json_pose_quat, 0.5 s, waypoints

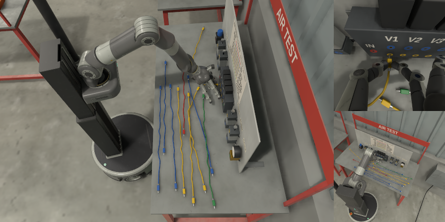R 728 -56 67, 63 -15 -76, -23 -97 0, 6, tips 0 -15 175, 30 121 160, 0 15 178, -30 126 155. Base. Camera 342 -923 1368, 3 50 -87, 97 -21 -8
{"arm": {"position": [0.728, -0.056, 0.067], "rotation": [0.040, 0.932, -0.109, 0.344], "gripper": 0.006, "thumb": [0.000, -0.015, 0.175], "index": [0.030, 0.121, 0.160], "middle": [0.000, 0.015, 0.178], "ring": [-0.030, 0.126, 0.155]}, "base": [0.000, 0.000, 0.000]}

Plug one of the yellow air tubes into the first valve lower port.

{"arm": {"position": [0.736, -0.058, 0.067], "gripper": 0.000, "thumb": [0.000, 0.014, 0.159], "index": [0.030, 0.126, 0.155], "middle": [0.000, -0.030, 0.149]}}
